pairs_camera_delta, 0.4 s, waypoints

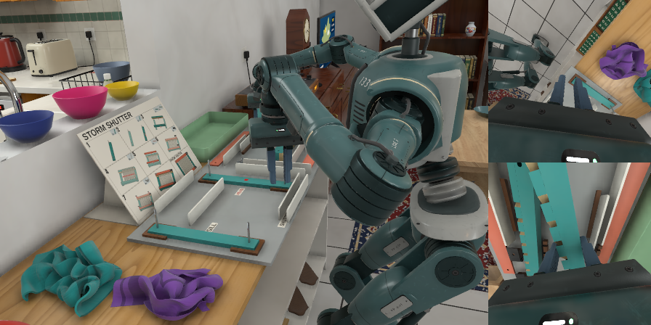R 74 -149 1651, 5 92 40, -100 4 4, 40. L 72 28 854, 6 92 39, -100 8 -5, 18. Base. Camera 616, -5 -92 -39

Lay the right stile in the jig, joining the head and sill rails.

R: position x=-2 y=+16 z=-93 rotation rx=-1.6 ry=-25.5 rz=-11.0 grip=-40 | L: position x=+0 y=+0 z=+0 rotation rx=-0.1 ry=+0.0 rz=+0.1
